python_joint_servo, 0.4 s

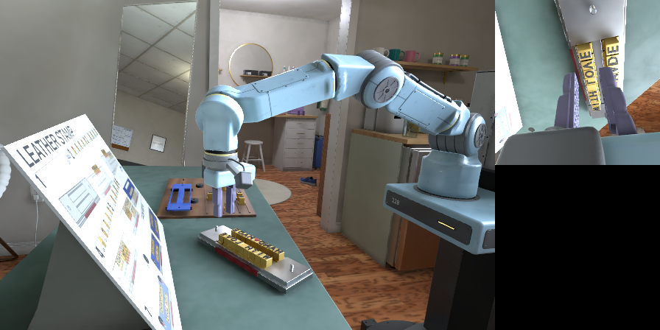R joints -20 68 -28 47 3 84 35, 747 124 89, -1 0 -100, -87 -49 1, 21. Torso joints 526. Base. Camera 843 709 312, -24 -95 -21, -97 24 4
arm.servo_j([-0.348, 1.186, -0.493, 0.817, 0.059, 1.461, 0.610])
arm.gripper.move(0.021)
torso.move(0.526)
base.move(0.000, 0.000, 0.000)

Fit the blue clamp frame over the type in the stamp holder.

arm.servo_j([-0.346, 1.185, -0.492, 0.819, 0.060, 1.460, 0.607])
base.move(0.000, -0.006, 0.000)
